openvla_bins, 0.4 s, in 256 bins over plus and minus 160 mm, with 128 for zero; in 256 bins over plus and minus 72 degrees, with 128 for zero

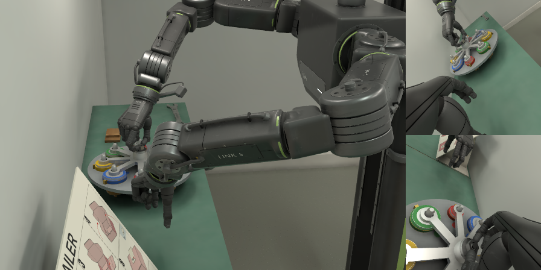R -151 34 1283, 0 91 41, -50 35 -79, 6, tips 14 26 89, 15 54 91, 6 37 58, -8 33 52, -17 33 47. L -84 148 1031, 0 92 39, 46 35 -82, 62, tips 13 -2 105, 20 -77 106, 5 -77 105, -9 -34 55, -18 -33 50. Base. Camera 1419, 1 -92 -39

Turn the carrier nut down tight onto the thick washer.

128 127 128 127 204 161 0 128 130 127 129 126 128 128 128 125 128 128 126 127 128 126 128 128 128 128 128 128 198 128 128 128 128 128 128 128 128 128 128 128 128 128 128 128 128 128 128
